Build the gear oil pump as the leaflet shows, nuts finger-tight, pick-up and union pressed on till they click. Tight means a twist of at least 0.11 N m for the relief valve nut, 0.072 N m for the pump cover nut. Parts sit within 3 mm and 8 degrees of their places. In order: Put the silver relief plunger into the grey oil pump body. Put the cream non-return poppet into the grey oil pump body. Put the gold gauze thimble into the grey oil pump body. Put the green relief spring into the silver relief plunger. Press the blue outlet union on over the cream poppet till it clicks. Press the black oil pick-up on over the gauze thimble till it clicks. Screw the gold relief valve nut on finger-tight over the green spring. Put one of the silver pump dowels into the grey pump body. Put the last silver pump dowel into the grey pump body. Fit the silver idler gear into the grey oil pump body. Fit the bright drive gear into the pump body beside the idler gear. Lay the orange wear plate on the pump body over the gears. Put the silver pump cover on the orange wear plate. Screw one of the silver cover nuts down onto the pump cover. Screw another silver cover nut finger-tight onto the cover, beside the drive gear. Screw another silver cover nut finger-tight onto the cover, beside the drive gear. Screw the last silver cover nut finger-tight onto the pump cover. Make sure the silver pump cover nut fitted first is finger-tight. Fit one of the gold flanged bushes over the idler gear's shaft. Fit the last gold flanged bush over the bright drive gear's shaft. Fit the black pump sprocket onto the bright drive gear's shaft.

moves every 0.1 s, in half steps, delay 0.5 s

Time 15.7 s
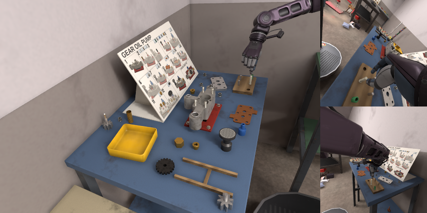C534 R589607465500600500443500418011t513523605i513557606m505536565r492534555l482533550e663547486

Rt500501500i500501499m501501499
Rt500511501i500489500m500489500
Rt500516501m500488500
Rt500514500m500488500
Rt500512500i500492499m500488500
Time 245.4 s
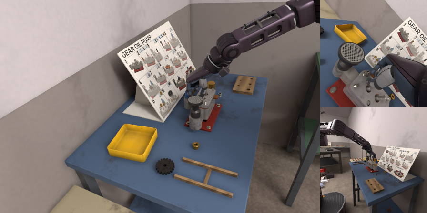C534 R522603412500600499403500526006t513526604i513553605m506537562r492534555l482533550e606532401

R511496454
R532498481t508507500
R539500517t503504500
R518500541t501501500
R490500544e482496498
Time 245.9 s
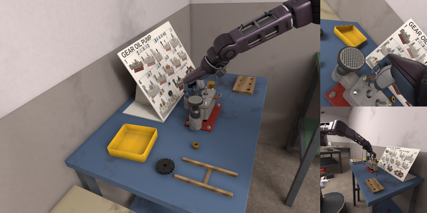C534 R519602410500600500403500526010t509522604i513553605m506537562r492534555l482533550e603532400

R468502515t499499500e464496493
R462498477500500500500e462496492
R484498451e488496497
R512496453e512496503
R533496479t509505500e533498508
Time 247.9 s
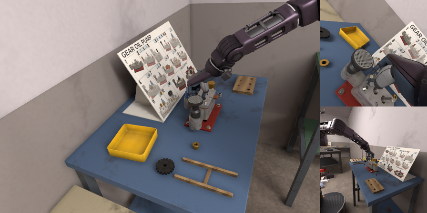C534 R523602406500600500403500525007t513526605i513555606m506537562r492534555l482533550e607531401

R534496477t510505500
R536498514t505504499i500501500
R516500542t501501500
R491502547t499500500i499499499
R470502516i500495499
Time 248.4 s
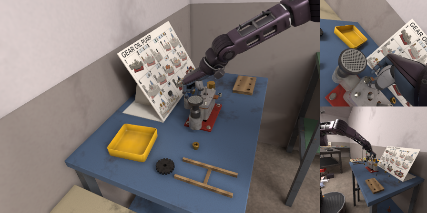C534 R519603409500600500403500526011t505521605i513553606m506537562r492534555l482533550e602530400

R464498478e463496490
R484496451i500499500e483490496
R512496450e512494503
R532496478t509505500
R538500515t504504499
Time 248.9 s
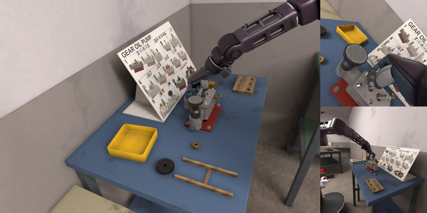C534 R522602412500600500403500526007t513526605i513555606m506537562r492534555l482533550e606530401

R517500543t501501500e518512505
R492502545t499500500
R470502516
R462498477
R483496453
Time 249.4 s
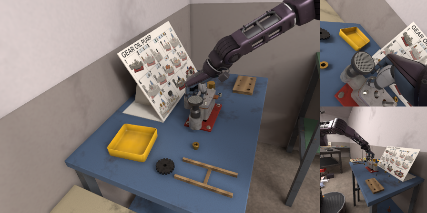C534 R521602405500600501403500526007t512525605i513553605m506537562r492534555l482533550e604529401

R512496450
R533496479t509505500
R537498513
R514500533t501501500
R493502536
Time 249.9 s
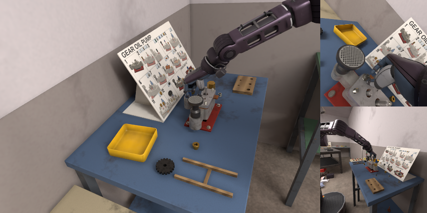C534 R519603411500600500403500526009t510524605i513553605m506537562r492534555l482533550e602531400

R489502524
hold
R499496497
hold
hold
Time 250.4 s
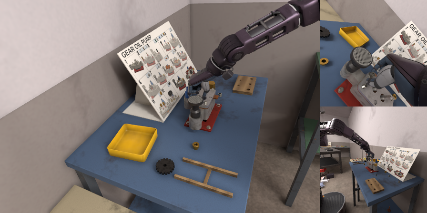C534 R523602408500600500403500525009t514526605i513557606m506537562r492534555l482533550e607531401

R488500492e486496496
R472500484e469496492
R478498468e477494495
R499498454t502503499
R523498465t506507499
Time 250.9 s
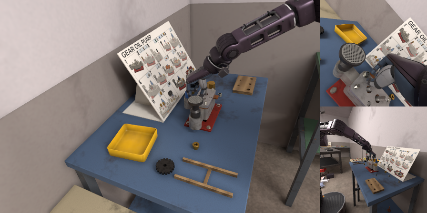C534 R522603412500600500403500526007t513525605i513553605m506537562r492534555l482533550e605531401

R540498498t505507499
R529498532t501502500
R502500547t500499500
R480502534t499499500
R462500496
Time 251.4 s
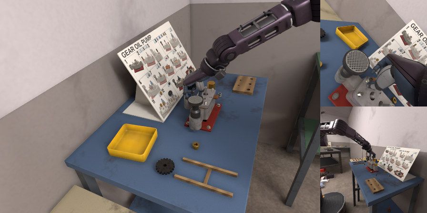C534 R519603407500600500403500526011t509521605i513553605m506537562r492534555l482533550e602530400

R472498462
R498498448e498490499
R524496463t507504500
R539496495t509505500
R529500529t502501500
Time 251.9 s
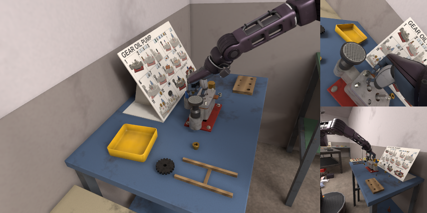C534 R522603412500600500403500526007t513526604i513554606m506537562r492534555l482533550e605531401

R502500547
R480502534
R462500499t499500500
R472498462500500500500
R498496446
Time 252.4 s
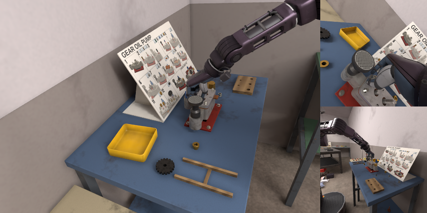C534 R523602406500600501403500526007t513526605i513553606m506537562r492534555l482533550e606530401

R523496462e531506508
R540496498t506505499
R530500527t502502500
R500500536
R488502533t499500500
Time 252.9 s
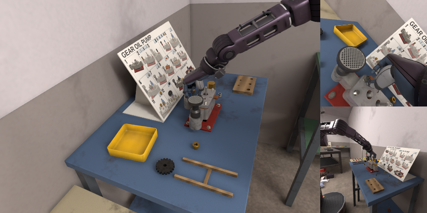C534 R519603410500600500403500526010t508522605i513553605m506537562r492534555l482533550e602530400

Ri500496499
hold
hold
Ri500501500
hold
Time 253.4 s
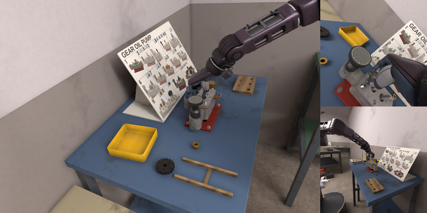C534 R523603409500600500403500526008t513526605i513556606m506537562r492534555l482533550e607531401

hold
hold
R499500497
hold
hold
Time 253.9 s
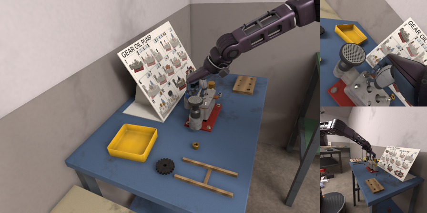C534 R522603411500600500403500526006t512526604i513553605m506537562r492534555l482533550e605531401

hold
R501500491500472500500t500496500i499503500
R500500486500446500500
R497498486500430500500t500497500i500502500e501542498
R498498489500422500500e492558494
R499500490500418500500
R498498492501444503500
R499498494501476503500
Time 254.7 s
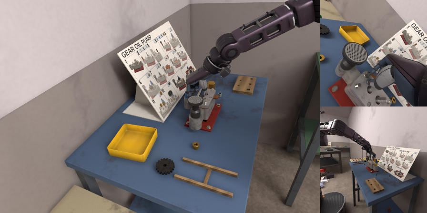C534 R522603411500600500401500514009t512524604i513555605m506537562r492534555l482533550e605532401

hold
hold
hold
hold
Rt500505500i500496500
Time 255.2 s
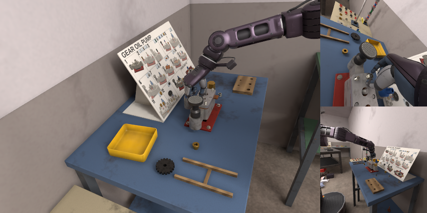C534 R521603409500600500409500460011t512522604i513556605m506537562r492534555l482533550e602542399

R499496497
R501496498500498500500t500505500i500495500
Rt500504500i500495500
Rt500504500i500495500
Rt500501500i500499500
Rt501510497i502489496m500500499r500500499
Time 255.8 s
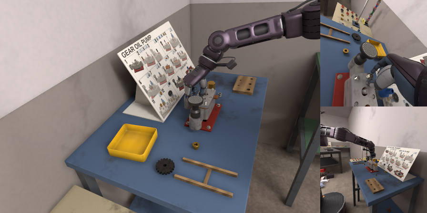C534 R521603409500600500409500459008t512525604i513554605m506537562r492534555l482533550e602542399

R499500497500506500500t503521491i504480490m500500497r500500497l500500498
R499500497500518500500t503527487i505474486
R502498497500528500500m500500497l501500498
R502498497500530500500t504527487m500500497r500500498l501501498
R499498497500530500500r500500498
R499498497500530500500i504475487m500500497r500500498l500500498
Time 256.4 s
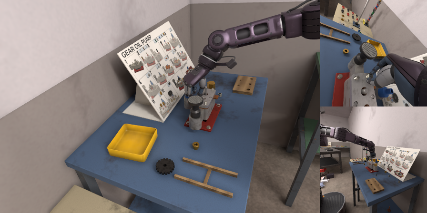C534 R521603409500600500409500458002t513528605i513549605m506537562r492534555l482533549e601542399

R501498498500530500500
R501498498500530500500t507526487m500500498r500500498l500500498
R501498498500530500500m500500498r500500498e501478503
R501496498500530500500t509526487l500501498
R500496500500526500500
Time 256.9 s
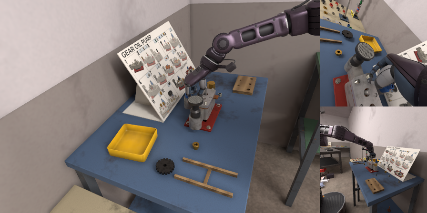C534 R521603409500600499402500481000t510529604i514548605m506537557r492534551l482534546e605540400

R500498500500518500500t511526488m500501499r500501499
R500498500503512499500
R501496498503510499500
R501498498500510500500
R500498500500512500500t512527487i504476488r500501499l500501500
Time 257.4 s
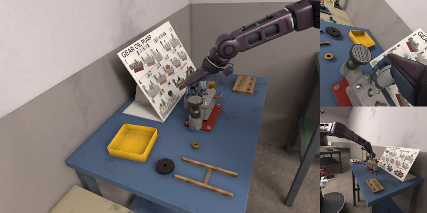C534 R521603409500600499400500506000t508530603i515548605m506537554r492533549l482534544e606535401

R501498498500512500500
R502498497500496500500
hold
hold
hold
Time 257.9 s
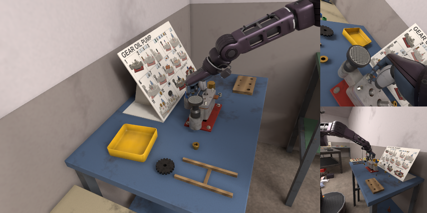C534 R521603409500600500401500517001t509529604i515548605m506538553r492534548l482535543e606534401

hold
Rt507516494i502486494r500501500
Rt501502500i500499500r500501500
Rt500498500i500502500r500499500
Rt500496500i499504500r500499500
Rt501494500i499506500m500500502r500499501l500500501
Rt503495500i500506500m500498503r500500502l500499503
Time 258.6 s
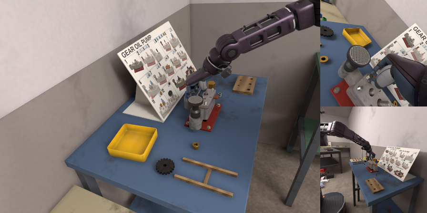C534 R521603409500600499401500516002t510529604i513549605m506538553r492536547l482535543e606534401

R499498497i500503500m500499503r500499505l501498505
Rt502499500m499499505r500499504l500499503
Rm499500505
Rr500500502l500500501
R501492498m500501503r500500503l501499503
R501478498m500500502
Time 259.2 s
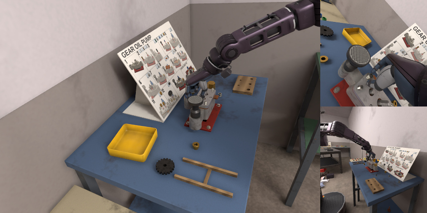C534 R521603409500600499401500516011t511522604i513556605m506537555r492535549l482535545e606534401

R501460498m500500502
R503444499500502500500
R512446511500510500500
R527466532500526500500
R546488557500542500500
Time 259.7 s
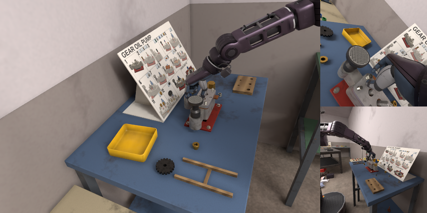C534 R521602409500600499401500516012t512522604i513556605m505536561r492534554l482533549e606534401

R561496579500556500500
R572502591501564498500e544498503
R574510595501568498500e537502503
R574528595501568498500e526508500
R574550595501568498500e510516499
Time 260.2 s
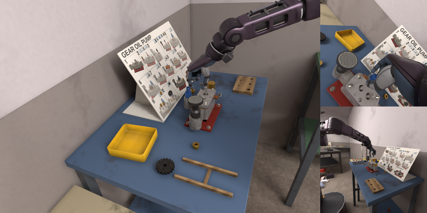C534 R525592414500600499404500528012t512522604i513556605m505536562r492534555l482533550e611530402

R568568586503562499500
R553578569503550499500
R533578544503532499500
R516572520501516498500
R505556503
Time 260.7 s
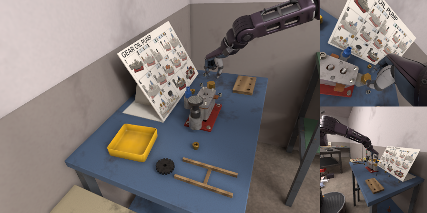C534 R542596437500600499433501575012t512522604i513556605m505536562r492534555l482533550e620531403

R501536498
R501516496502500501500
R501504496
hold
R501500498
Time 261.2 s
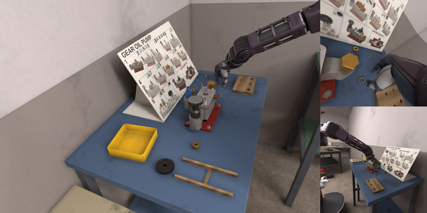C534 R552614450500600499460501592012t512522604i513556605m505536562r492534555l482533550e616538402

hold
Rt501498500i500503500
R499502497
R500508500t500498500
R500516500
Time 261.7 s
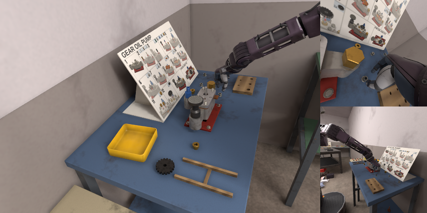C534 R552618450500600500460500592012t512522604i513556605m505536562r492534555l482533550e615540402

R501520498
R499524497
R499524497
R499518497
R502510497
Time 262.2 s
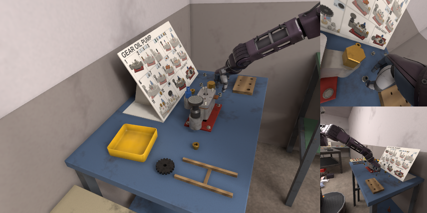C534 R552619451500600500460500592015t513520604i513559605m505536563r492534555l482533550e614541402

hold
hold
R499498497
hold
hold
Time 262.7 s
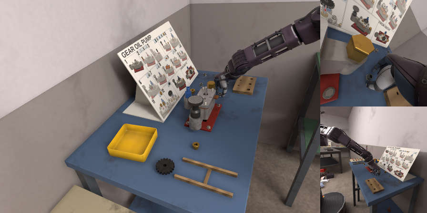C534 R552625451500600500460500592015t513520604i513559605m505536563r492534555l482533550e612544401

R501498498500498500500t500504500i500495500
R501498498500494500500
Rt500504500i500495500
Rt500504500i500495500
Ri500495500
Rt500503500i500494500
Rt500503500i501494500
Rt500504500
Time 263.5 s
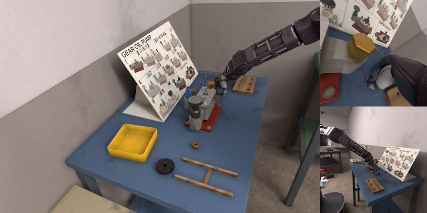C534 R552625451500600500459500591011t513522604i513556606m505536563r492534555l482533550e612544401

Rt500503499i501495498m500500499
Rt500508497i501491496m500500498r500500498l500500498
Rt501509497m500500497
Rt501510497i501491497r500500497
Rm500500497l501500498
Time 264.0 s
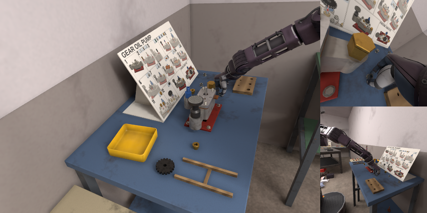C534 R552625451500600500458500591004t513526604i513549606m505536563r492534555l482533550e612544401

Rr500500498
Rm500500497r500500498l500500498
R499496497
R501490496m500500497r499500498l500500498e499490502
R501474496
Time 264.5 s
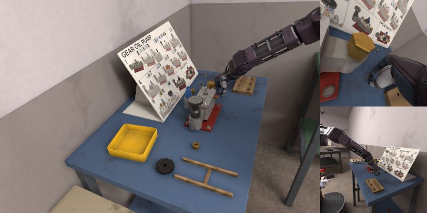C534 R552625451500600500458500591003t513527604i513548605m505536560r492534553l482533548e612544401

R501452496m500500498r500501498l500501498
R501432488500494500500
R498416474500482500500t502509498m500501498
R495412453500466500500
R492412432500450500500r499501499l500501499
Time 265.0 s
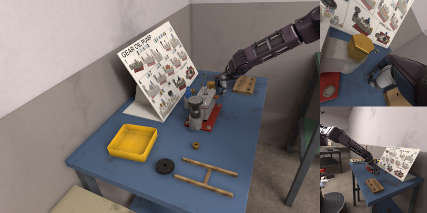C534 R552624450500600500458500591003t513527604i513548605m505537556r492533550l482533545e612544401

R490426417500440500500
R489448411498434499500
R476470420498426499500
R457488442498418499500
R445502464498418499500e453498505
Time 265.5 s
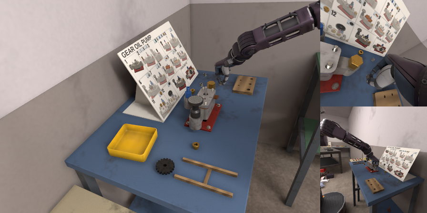C534 R551606444500600500444500583003t513527604i513548605m505538553r492534548l482534544e621536402

R448512485497436501500e446502502
R462514496499458502500e454506501
R481510499
R495502497502492501500
hold
